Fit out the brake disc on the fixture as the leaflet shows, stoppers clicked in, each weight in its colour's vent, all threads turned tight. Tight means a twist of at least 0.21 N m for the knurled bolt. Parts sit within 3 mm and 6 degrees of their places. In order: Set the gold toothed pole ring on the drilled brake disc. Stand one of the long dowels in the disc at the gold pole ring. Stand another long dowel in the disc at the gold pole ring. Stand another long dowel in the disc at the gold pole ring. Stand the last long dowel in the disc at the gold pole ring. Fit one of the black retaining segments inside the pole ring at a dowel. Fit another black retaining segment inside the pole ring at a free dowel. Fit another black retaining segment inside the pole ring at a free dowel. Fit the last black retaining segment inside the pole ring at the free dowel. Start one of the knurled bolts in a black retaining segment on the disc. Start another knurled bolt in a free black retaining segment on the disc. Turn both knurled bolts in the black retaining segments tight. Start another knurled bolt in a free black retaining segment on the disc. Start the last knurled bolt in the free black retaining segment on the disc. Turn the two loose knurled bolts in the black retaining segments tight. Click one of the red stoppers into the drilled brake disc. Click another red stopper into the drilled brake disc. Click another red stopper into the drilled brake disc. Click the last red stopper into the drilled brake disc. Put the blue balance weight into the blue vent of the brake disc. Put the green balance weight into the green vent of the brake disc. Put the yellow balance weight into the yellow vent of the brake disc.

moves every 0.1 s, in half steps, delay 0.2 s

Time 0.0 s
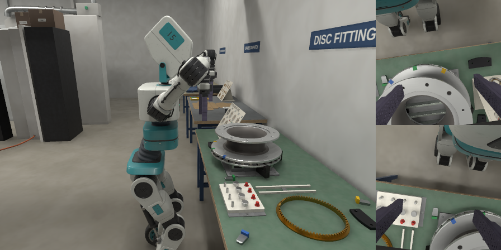C516 R515577540500600500494500600128e502516466 L529568619500600500494500600128e500521685

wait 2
R500500497500502500500
R502498493500504500500
R504496490500508500500e486498491
R506494486503512500500e479498487
R506492483503514500500e476500484
R506490478503516500500e475500482
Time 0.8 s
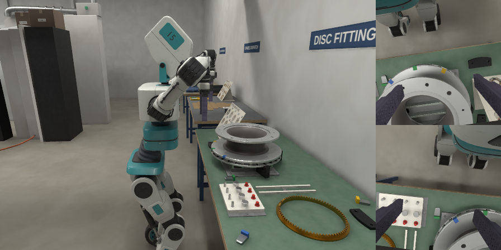C516 R516576538500600501500499600128e499516464 L529568619500600500494500600128e500521685

R506490475503518500500e469502479
R508488473506520500500e465504478
R506486472507522502500e460506475
R504486469508524503500e458510474
R502486468510526502500e457516472
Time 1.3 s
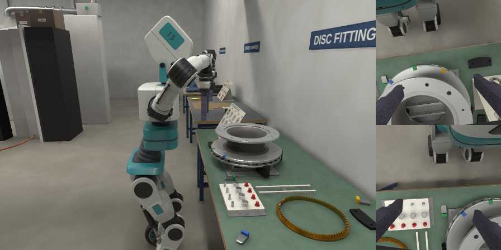C516 R518573531500600506518494598128e490517457 L529568619500600500494500600128e500521685

R502486468513526502500e455520471
R501486469515526505500e454524469
R499486470517526506500e455530471
R498488472518526505500e458536471
R495490474520524506500e458542471
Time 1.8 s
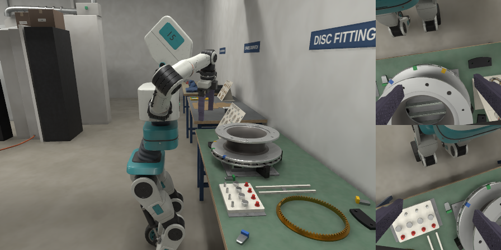C516 R518569523499598518541483590128e480522450 L529568619500600500494500600128e500521685

R495492477522520506500e464546474
R498494480521516505500e470552474
R496498484520512503500e476554478
R497502489520508503500e484558480
R499502493520504500500e490556484
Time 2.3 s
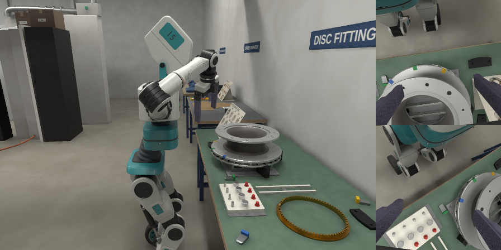C516 R517567516500592539558468575128e470535442 L529568619500600500494500600128e500521685

R500506497517502500500e497552489
R500508503516498499500e506554492
R503508509514494498500e516552493
R502508514513490499500e526548498
R502508520511488497500e528544501
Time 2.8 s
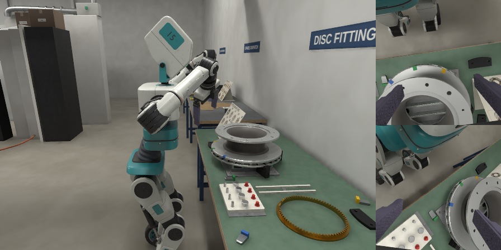C516 R517568515501583555560455567128e468552438 L529568619500600500494500600128e500521685

R501508524509486497500e537540504 Le500502500
R499504528506484497500e547534505
R498504535504480496500e558528511
R498504538503480497500e558520514
R498504538499480496500e556508516
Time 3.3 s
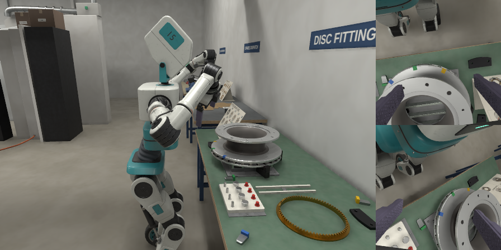C516 R517570523494578562547448571128e481565439 L529568619500600500494500600128e500521685

R496504537497478494500e558500520
R493504537494478494500e556492521
R494504534490478493500e555480523
R492504532487480493500e553474524
R491506528486480491500e547470527 Le500502500
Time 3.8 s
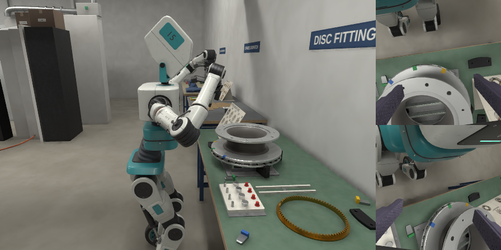C516 R516571532486581557531449580128e495566444 L529568619500600500494500600128e500521685

R492506524485482490500e543466528
R494506522483484491500e539462526
R495508518482486490500e533454529
R495508513482486490500e525452526
R497508508480488491500e521452525
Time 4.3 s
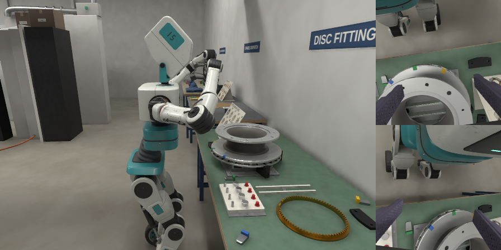C516 R514573540484590540511461591128e508556452 L529568619500600500494500600128e500521685

R498508507480490491500e518450527
R500508503482492490500e512456524
R501506501482494490500e508456523
R501506499482494490500e505456523
R503504497483496491500e504462518
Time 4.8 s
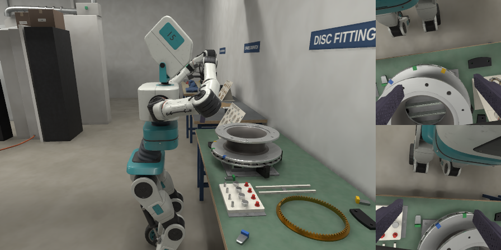C516 R514576542491598519498481598128e514540460 L529568619500600500494500600128e500521685

R504504496486498491500e501468516
R504504496487498493500e498470516
R503502494489498494500
R503500494490498496500e497476511
R503502497493500496500
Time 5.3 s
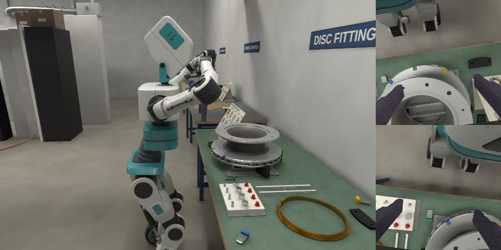C516 R515577541497600506495494600128e515532465 L529568619500600500494500600128e500521685

R501502499494500497500
R501500499
hold
hold
hold
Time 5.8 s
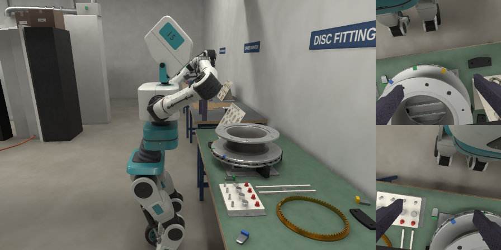C516 R515577540500600500494500600128e515529467 L529568619500600500494500600128e500521685

B496500494
B488500481
R497500497 B477501466
B467501452
L497498497 B460502441
B457503434
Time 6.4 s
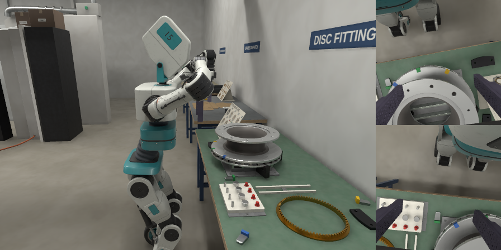C516 R509577536500600500500500600128e504529463 L527568614500600500500500600128e501521682

B456503433
R499500501 B458502437
B463502444
B470502454
B479501469
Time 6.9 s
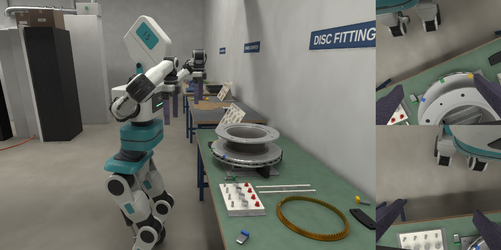C516 R470577523500600500526500597128e442529454 L508568593500600500526500597128e502521664

R504500502 L503502503 B491500485
B502500491
B513500483
B522499467
L502500496 B530498452
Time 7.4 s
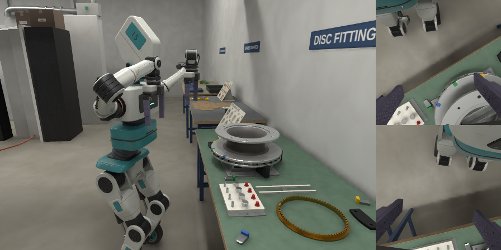C516 R458577521500600500535500594128e429529453 L503568587500600500535500594128e506521658

B535498441
B539498435
B540498434
R499500499 B538498437
B533498444
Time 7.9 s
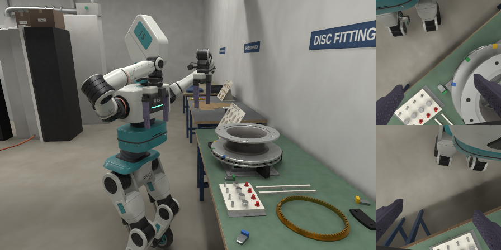C516 R462577503500600500554500584128e418529444 L520568559500600500554500584128e538521626

B527498455
B518499469
B509500485
R501498504e498492504 B507500503
B517500522
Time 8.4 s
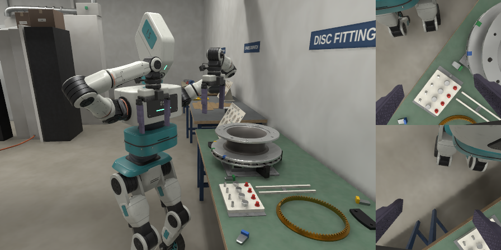C516 R462577489500600501567499574128e409529439 L528568534500600500567500574128e555521602

L504502502 B533501540
R507504496 L509504497 B546502552
B552503558
B552503559
B546502553
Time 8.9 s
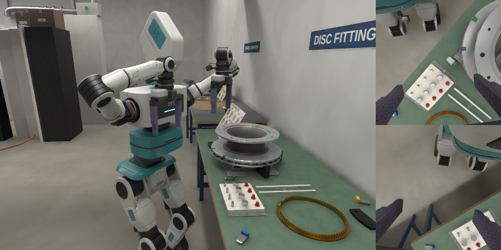C516 R479577483500600500559500580128e432528428 L541568535500600500559500581128e561521605

B534501540
B519501522
hold
hold
hold
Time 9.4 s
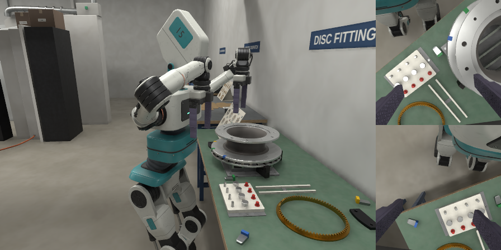C516 R511577478500600500544500590128e473528415 L562568540500600500544500590128e569521612

hold
R501500499
hold
L499500499
hold
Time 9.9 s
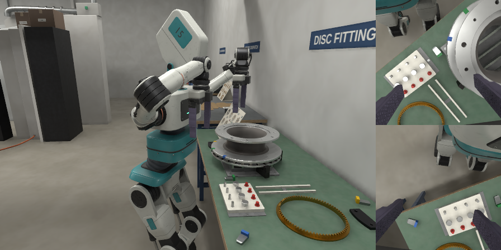C516 R509577478500600500545500589128e472528416 L561568540500600500545500589128e569521612

hold
hold
R517514492501516501460 L513516493501516501460
R537530484503534506460 L529532484503534506460
R559546477507552510460 L546550473507552510460
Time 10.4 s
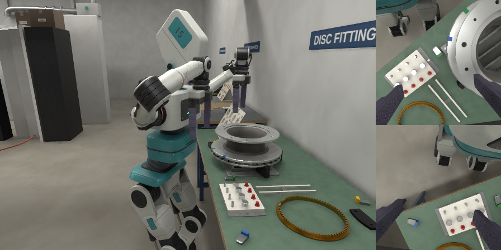C516 R510577478500600500546500589128e472528416 L561568540500600500546500589128e569521612

R573556472508566509460 L557564467510564510500
R581562469510572507460e516528493 L562570463510572507500e528536443
R584564469511574506460e514526495 L563572465511576506460e517518440
R587564470513576505470e514530495 L567572466511576503460e512516434
R588564468514576503500e514534495 L572572465513574502460e512528431
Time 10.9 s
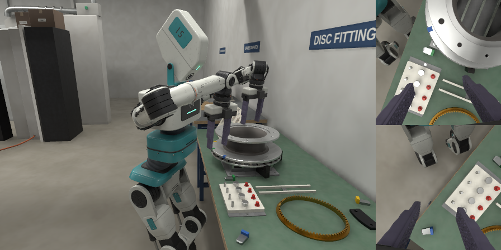C516 R531593470494599512590500543046e478536414 L577586531493599512591501542088e577531597

R591564468514576500500e511534495 L572572465513574499460e512534431
R593564467513576496500e511532495 L572572462513576496473e507534432
R593564467513576493500e510532496 L573572461513578493500e503534436
R593564467513578493500e511532497 L576572461513576493500e499532443
R596564464513578490500e514530500 L576570461512576492500
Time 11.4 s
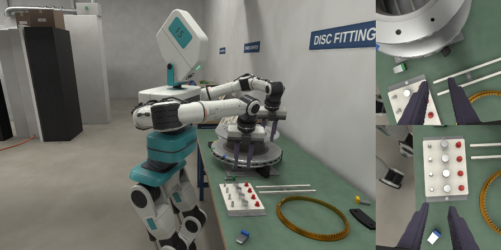C516 R553610462504597525598501478036e482544413 L595604522505597525598501478035e580538581

R597562463512576489500 L576570458510576488500
R596560461509576486500 L576570455509578486500
R597562460507578485500 L578570454506578486500
R597562460507576485500 L578570454505576485500
R594562457505576485500 L575570451503576483500
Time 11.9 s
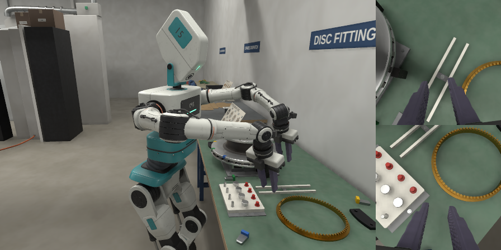C516 R582630451534592521551501414036e489553415 L618627510534592521551501414035e579551567

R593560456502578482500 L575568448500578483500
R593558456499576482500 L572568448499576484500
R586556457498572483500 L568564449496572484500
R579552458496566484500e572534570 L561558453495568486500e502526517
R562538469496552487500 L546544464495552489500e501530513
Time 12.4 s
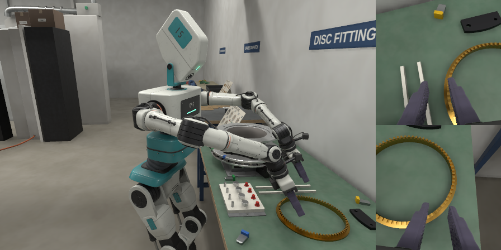C516 R605645440550586495489500401036e501559423 L636644497551586495489501401035e580561568

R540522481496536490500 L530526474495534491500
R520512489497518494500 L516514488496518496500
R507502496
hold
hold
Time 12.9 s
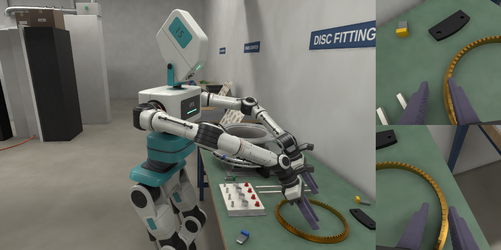C516 R616654433551582475455500411036e514568437 L645653490552582474455501411035e581569570

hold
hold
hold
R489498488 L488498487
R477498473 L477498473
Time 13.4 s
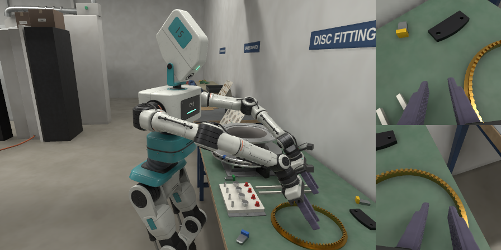C516 R616653433551582475455500411036e514567437 L645653490552582474455500411035e581569570

R467496462 L466496461
R464496460 L464496460
R470498465 L470498465
R478498477 L478498477
R489498488 L489500488500500503500
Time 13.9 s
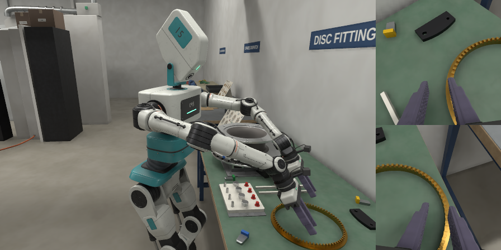C516 R609653425551582475455500411036e508565429 L638652482552582474455500411035e579569565

hold
L500500500500500500500
hold
L500500500
R499504499 L500502500
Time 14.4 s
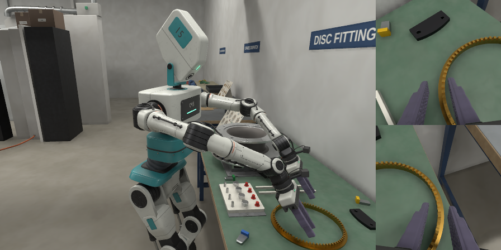C516 R607652423551582475455500410036e506564426 L635652479551582474455500411035e578569563

R496516496 L496516496
R493530493 L492530494
R496536493 L493538496
R497538497 L497536500
R500534500 L497534500
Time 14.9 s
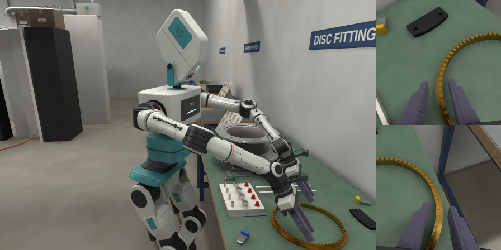C516 R606657421551582475455500411036e505566426 L634657479551582474455500411035e578571562

R500530500e511510512 L499530499
R500516500e506506506 L500518500
Re500504500
L500500500
R500500500500500500464 L500500500500500500464
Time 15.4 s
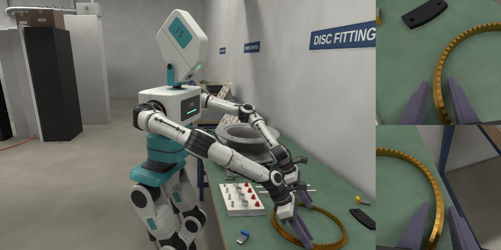C516 R606664421551582475455500411036e507571428 L634664479551582474455500411035e576577560

hold
hold
hold
hold
hold
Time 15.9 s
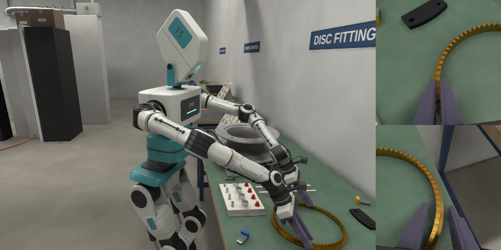C516 R606664421551582475455500411017e507571428 L634664478551582474455500411007e576577560

R499500499500502500500
hold
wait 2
R500476500 L501476504
R500452506500502500500 L498452510e514462517
R502428526499500499500 L495430532499492499500e523444539
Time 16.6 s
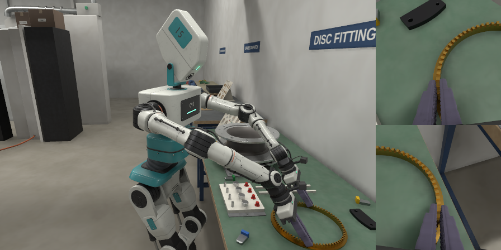C516 R605664422551582475456500410007e506570428 L634664479551582474454500411007e576576561

R500422550500498497500 L487422559499490499500e528438567
R501422562500496497500 L487422573499488501500e525436576
R501426565501496499500 L485428575500488503500
R501428565501496499500 L485430575500488500500
R501428565500496497500 L485428575500490500500
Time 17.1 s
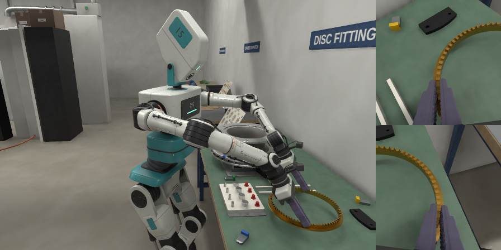C516 R605646433552582477461499408007e506558427 L631646492552582476458500409007e583560578

R501426568500498497500 L488428575500490500500
R501428568501498499500e509456519 L488430575500490500500
R501430568501498499500 L488430578500490500500
R500430569500498497500 L490430576500492500500
R500430569500500497500 L490432576500492500500
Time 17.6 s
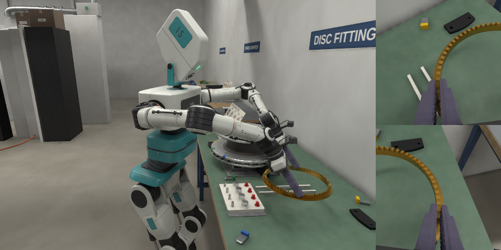C516 R605628452553583481467499406007e508547431 L627628512554582479464500407007e582549599

R501432571501498499500 L490434579500490500500e476470573
R501436574501498499500 L490436582500490500500e471476574
R501438576500498497500 L488438583500492500500e467484576
R501442579500498497500 L487444587500490500500e463492577
R499448581500498497500 L482450589500488500500e460500574
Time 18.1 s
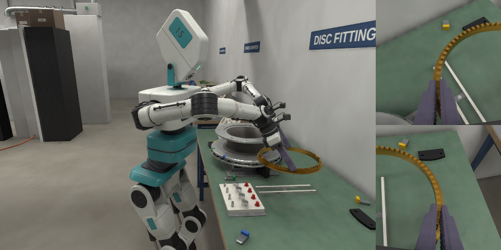C516 R605611473554583484472500404007e512538439 L624611534554582482468500405007e575542621

R501454582500494497500 L479456591500486500500e456508575
R501462585501492499500 L475462596500484500500e453518572
R504470588501488499500 L468472597500480500500e450524570
R506478588500484497500 L462480600500476500500e449530562
R511488587500478497500 L454490596500472500500e449536557
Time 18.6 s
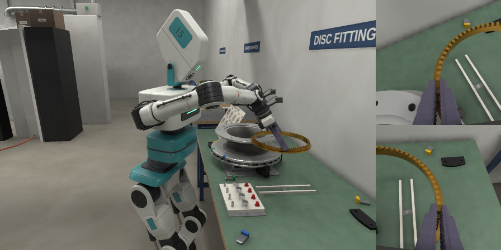C516 R605600494555583488479499402007e516533449 L619600556556582486476500403007e565545639

R515496582501474499500 L448496591500468500500e454536547
R515500563503478497500 L456500567500470500500e470524529
R513500540503486497500 L468502542501478501500
R508498517501494499500 L484500521501486501500
hold
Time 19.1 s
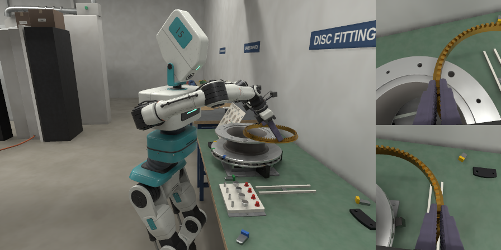C516 R608599518557582502504499400007e522536460 L606599581558582501501500400007e551555654

hold
R500496497
B500500501
B499500509
B497500525
R499494501 L496496504 B495500541
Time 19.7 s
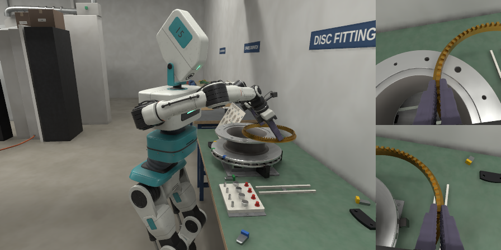C516 R609599520556582504507500400007e523536461 L605599583557582503505501400007e550555654

R500494503500502497500 B493500554
R499494501 L496496504 B492500562
B492499564
B493499561
L497496500500496500500 B494500553
